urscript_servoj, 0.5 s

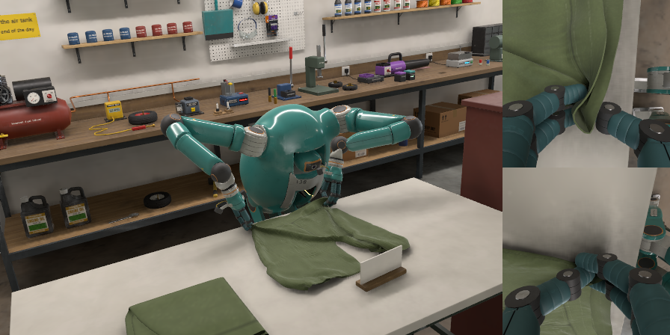R joints 100 135 -100 134 114 -52 -165, 290 -397 21, 12 32 -94, -99 14 -8, 0, tips 0 -1 142, 12 -1 143, -12 7 147. L joints 109 45 -81 137 -114 66 -64, 319 -51 20, 12 -41 -91, -99 5 -15, 0, tips 0 4 141, 12 -8 144, -12 -7 144. Torso joints 388. Base. Camera 1638 -1121 781, -82 46 -33, 51 85 -8
servoj([1.7501, 2.3622, -1.7480, 2.3426, 1.9899, -0.9049, -2.8776]) # right
rq_move(255) # right
set_thumb([0.000, -0.001, 0.142]) # right
set_index([0.012, -0.001, 0.143]) # right
set_middle([-0.012, 0.007, 0.147]) # right
servoj([1.9059, 0.7795, -1.4163, 2.3918, -1.9915, 1.1526, -1.1103]) # left
rq_move(255) # left
set_thumb([0.000, 0.004, 0.141]) # left
set_index([0.012, -0.008, 0.144]) # left
set_middle([-0.012, -0.007, 0.144]) # left
set_torso([0.388])
set_base([0.000, 0.000, 0.0000])

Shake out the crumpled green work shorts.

servoj([1.7497, 2.3615, -1.7490, 2.3423, 1.9896, -0.9040, -2.8786]) # right
rq_move(219) # right
set_thumb([0.000, -0.021, 0.146]) # right
set_index([0.012, 0.015, 0.146]) # right
set_middle([-0.012, 0.017, 0.146]) # right
servoj([1.9059, 0.7795, -1.4166, 2.3916, -1.9909, 1.1520, -1.1111]) # left
set_thumb([0.000, -0.015, 0.129]) # left
set_index([0.012, 0.010, 0.135]) # left
set_middle([-0.012, 0.010, 0.135]) # left
